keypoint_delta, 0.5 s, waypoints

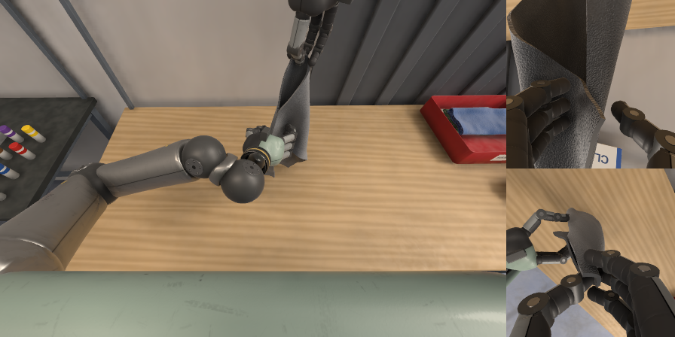R 93 217 396, 1 100 10, 54 -9 84, 0, tips 0 -5 143, 23 2 145, 0 12 148, -23 2 144. L 57 410 374, 32 41 86, -94 0 35, 44, tips 0 32 145, 23 -30 146, 0 -30 147, -23 -29 147. Base. Head 0 57. Camera 1509, 0 84 54, 100 0 0

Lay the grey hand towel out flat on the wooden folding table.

R500500500t500506497i500501500m500490496r500500500 L509499497518502493482501507t500488498i500508500m500509499r500508500 B500500500
